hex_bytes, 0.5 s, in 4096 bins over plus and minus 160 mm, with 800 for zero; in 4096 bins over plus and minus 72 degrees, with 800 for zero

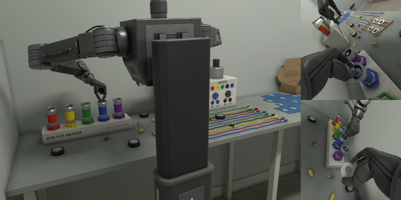R -51 276 1339, 0 100 0, -97 0 25, 26, tips 12 13 104, 13 66 105, 5 37 53, -9 36 47, -18 35 43. L -283 344 1317, 2 100 1, -93 2 -38, 1, tips 13 -30 104, 13 -48 106, 5 -38 53, -9 -36 47, -18 -35 43. Base. Camera 528, -1 27 96, 100 4 0

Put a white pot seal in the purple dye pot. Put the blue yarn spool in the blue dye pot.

800800800800800800DD38008008008008008008008008008008008008008008007FE807879800800800FFF800800800800800800800800800800800800800800800800800800
